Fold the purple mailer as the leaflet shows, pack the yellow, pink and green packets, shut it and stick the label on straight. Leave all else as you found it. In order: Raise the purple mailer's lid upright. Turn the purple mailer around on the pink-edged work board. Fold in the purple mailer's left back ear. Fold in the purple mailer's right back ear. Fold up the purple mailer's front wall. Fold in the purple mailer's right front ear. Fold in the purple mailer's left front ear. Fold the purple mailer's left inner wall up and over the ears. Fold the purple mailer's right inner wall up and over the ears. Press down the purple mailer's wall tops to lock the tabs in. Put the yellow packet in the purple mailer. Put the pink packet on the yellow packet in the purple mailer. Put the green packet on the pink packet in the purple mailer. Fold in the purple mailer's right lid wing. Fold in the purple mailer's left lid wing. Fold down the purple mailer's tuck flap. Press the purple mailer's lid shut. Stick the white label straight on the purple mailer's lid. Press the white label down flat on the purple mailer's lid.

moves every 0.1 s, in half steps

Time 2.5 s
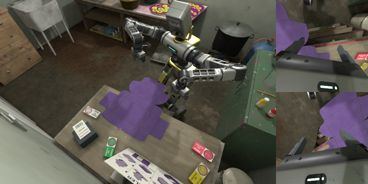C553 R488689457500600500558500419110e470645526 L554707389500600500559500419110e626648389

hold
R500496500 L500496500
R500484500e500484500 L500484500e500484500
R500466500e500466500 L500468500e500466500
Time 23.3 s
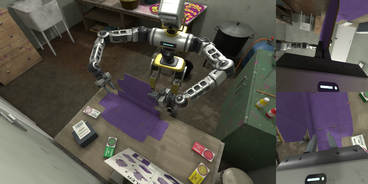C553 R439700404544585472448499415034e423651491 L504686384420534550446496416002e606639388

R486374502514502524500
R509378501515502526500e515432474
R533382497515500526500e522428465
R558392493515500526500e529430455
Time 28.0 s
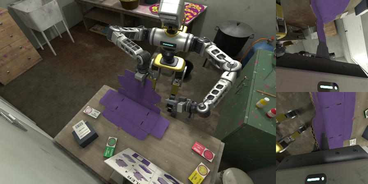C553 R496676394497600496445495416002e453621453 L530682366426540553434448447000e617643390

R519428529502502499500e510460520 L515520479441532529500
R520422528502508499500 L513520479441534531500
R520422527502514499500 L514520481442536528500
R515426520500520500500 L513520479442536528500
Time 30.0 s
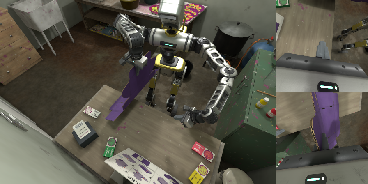C553 R487646390496600502418496557002e466606455 L543699347442574534556506583000e614653388

hold
L500500500
R493498499500516500500 L500502500488510503500
R480498498500546500500 L501502497466532507500
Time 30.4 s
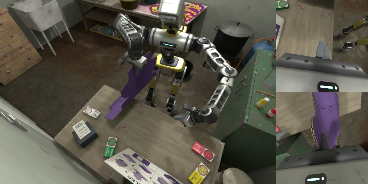C553 R485646389497600502424496565002e466606456 L543699347443575532561513578000e615653388

R471500499500564500500e500492506 L502502495453546511500e510490502
R470500501500568500500 L501502497449550512500
R474500506500566500500 L501502497449550512500
R477500507500564500500 L500502496449550512500
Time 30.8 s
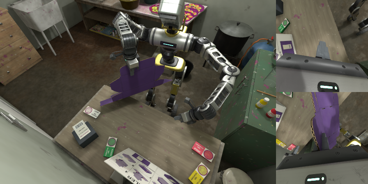C553 R479646390498600504466496594002e465604457 L543699346446581523581543539000e618652389

R480500508500562500500 L501500497461540510500
R483500511500560500500 L500500500480520504500
R486500512500556500500
R489498511500550500500 L500500500
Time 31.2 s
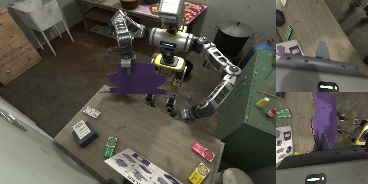C553 R476646392500600504510496599002e464603460 L543700346447582519584550521000e620652390

R490502508500546500500
R492510506502542499500
R488522498502536499500e487510501
R485536491500530500500e482520492
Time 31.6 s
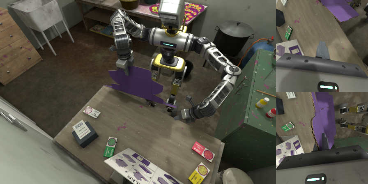C553 R473650393501600504540496592002e462603462 L543700346447582519584550521000e620652390

R484548483500524500500e479528485
R484558476500518500500e481532480
R481566471500512500500
R480570467e486544471
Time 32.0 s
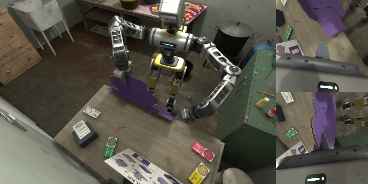C553 R469663387502600504551496586002e458610457 L543699346447582519584550521000e620652390

R480570467e487550469
R480570467
R481564471
R485556474
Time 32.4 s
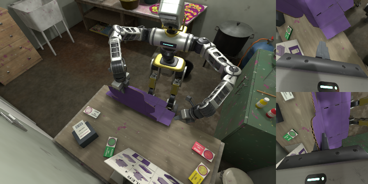C553 R465678380503600504551495586002e456620451 L543700346447582519584550521000e620652390

R487544479
R491530484
R494516490
R498508494
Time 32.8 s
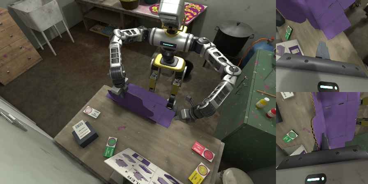C553 R464684378503600504551495586003e457625447 L543700346447582519584550521000e620652390

R499504498
hold
hold
L470526495500504506500
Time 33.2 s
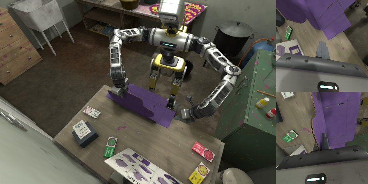C553 R464684378502600504551495586003e457625447 L543700345446582519584550521000e620652390

L438556491498510512500
L417576489497516514500
L409582488497516519500
L408582497498516516500
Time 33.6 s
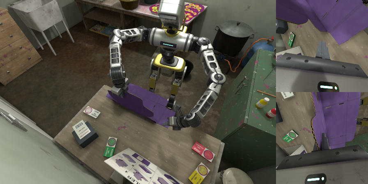C553 R464684378503600504551495586003e457625447 L524717343439575525579560511000e603663387

L412578508498512512500
L426564526499506507500
L447546539497502503500
L481520538492498501500e545500494
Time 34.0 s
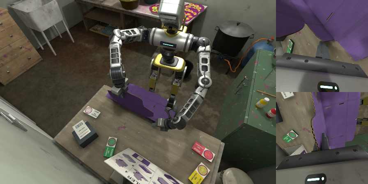C553 R464684378503600504551495586003e457625447 L510729350437573526577564506000e588672389

L510502535487496501500e583484492
L523492536482496499500e588472492
L524494542474496494500e584462498
L523498551465498488500e566450499
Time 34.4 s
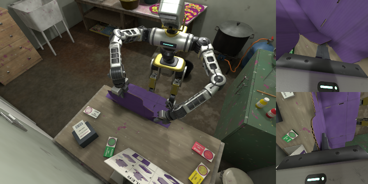C553 R464684378503600504550495586003e457625447 L515728358439578511579562498000e606666388

L507494558462508481500e522434495
L486488560460516471500
R497502499 L468486552461524464500
L458488545465530458500
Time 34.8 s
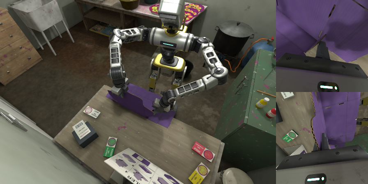C553 R464684378503600504551495586003e457624447 L511726370458591493588538470000e602651387

L452494541468532459500
L451500540470530463500
L449504523473518470500
L444506501473506481500
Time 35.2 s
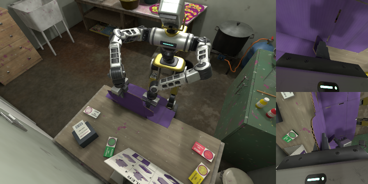C553 R464684378503600504551495586003e457624447 L500726376480595476586505450000e579644390

L446508483474502495500
L450508473478500505500
L467506479488500507500
L489502494495500504500
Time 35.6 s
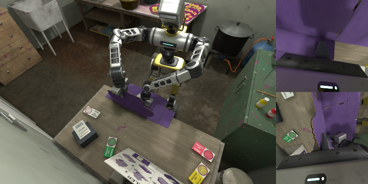C553 R463684378502600504551495586003e457624447 L491727372479591464586500449000e567645394

L506492519
L514480549500500500530
L521464567509500496500e512456504
L530452572518500491500e520454502
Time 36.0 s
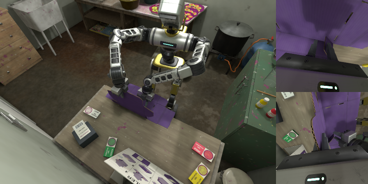C553 R463684378502600504551496586003e457624447 L495722383480593468586500449030e569640394

L539446547531498481500
L543442515545500473500
L541454479540502477500
L538474450523500488500
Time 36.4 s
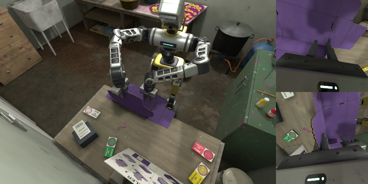C553 R463684378502600504551495586003e457625447 L504711384496600493586500449030e575637393

L529488440511500495500
L522494448504500498500
L512498467
L505500487
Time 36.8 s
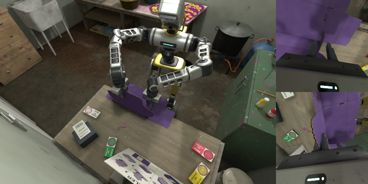C553 R464684378502600504551495586003e457625447 L508710374497600496586501450030e578639391

L501500497
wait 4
L498500501
hold
hold
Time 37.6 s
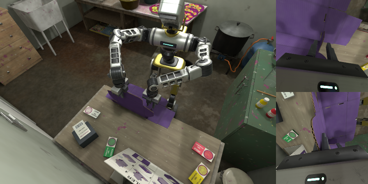C553 R464684378502600504551496586003e457625447 L508710374497600495586500450030e578639391

L499534498
L498568496
L496582495
L495578493498500501500
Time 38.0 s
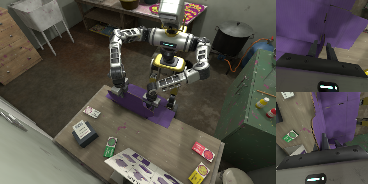C553 R464684378502600504551495586003e457625447 L507721374497600495586500450030e576645391

L498566494
L498550496
L498528501
hold
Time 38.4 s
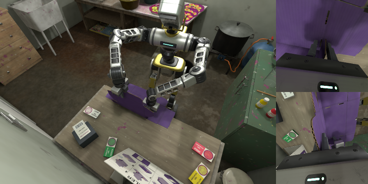C553 R464684378502600504551495586003e457625447 L507733373497600495586500450030e574652391

hold
L499500498500500500470
hold
L500500500
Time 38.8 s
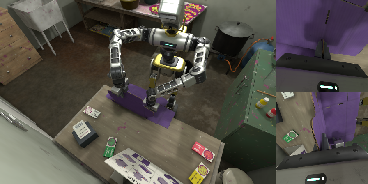C553 R464684378502600504551495586003e457625447 L506733373497600495586500450002e574652391

hold
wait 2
R506500508497502503500 L503506501488500507500
R511500517495502504500 L503510501476500514500e519476494
R511500521495502504500 L501514502472500516500e512476497
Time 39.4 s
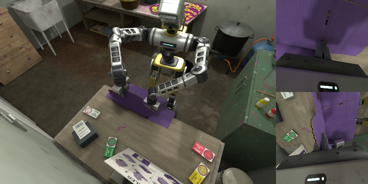C553 R465683380501600502551497586003e455622450 L507734373491599485586500450002e576649390

R511500521497502503538 L501516502476500514500e508482499
R505502513 L501516502486502508500
R496500506498500501500 L501516502
R466490518e473500524 L501518502500500500500
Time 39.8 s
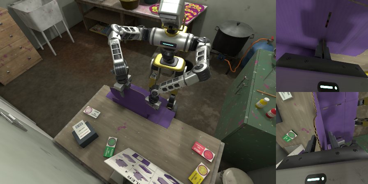C553 R466683383500600500551500586041e453620453 L507735373485596475586500449002e577647390

R435480536e453504543
R411474552500494500500
R403474557498482501460
R415484550490452502500
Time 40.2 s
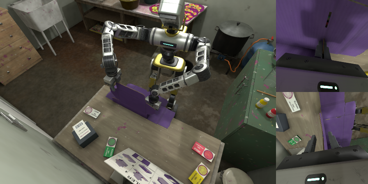C553 R449678393500600499546501589039e442620466 L507735373485596474586500449002e578647390

R435496542484420504500
R451502533483404505500
R461502527483400505500
R466504527483400505500
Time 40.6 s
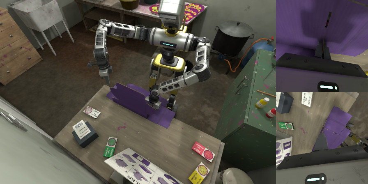C553 R437678402502599486480514597000e431625481 L507735373485596474586500449002e578647390

R466508527481400506500
R467514520479402507500e476534553
R470522512476402510500e482532540
R473534503472404511500e484538535
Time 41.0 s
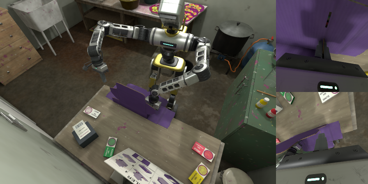C553 R430681407512596474419524554000e425633492 L507735373485596474586500449002e578647390

R472542496469404513500e485542528
R474546494467404514500e489540520
R476546495467404514500
R478546494467406514500
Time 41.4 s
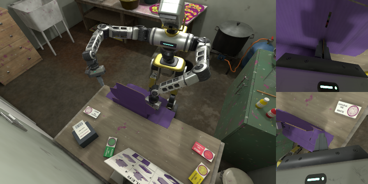C553 R424690406525590465404519480000e423642496 L507735373485596474586500449002e578647390

R481546495465406514500
R489550489459408521500
R498556486454412525500
R504560483451416527500
